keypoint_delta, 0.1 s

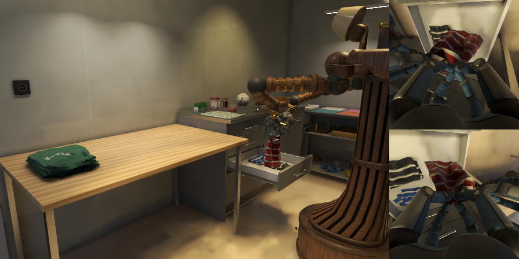R 658 506 2098, -44 89 -14, -90 -44 1, 8, tips 0 -15 173, 13 -2 173, 0 12 172, -12 -3 171. L 593 507 2031, 12 89 44, 5 44 -90, 3, tips 0 13 175, 11 1 173, -3 -9 172, -10 2 172. Base. Camera 1319, 0 22 98, 100 0 0

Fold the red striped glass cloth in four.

R512477488487495507501501507t500520486i470501478m500471478r527503480 L512477489492497510493500501t500478484i471499477m503528478r529498476 B500500500
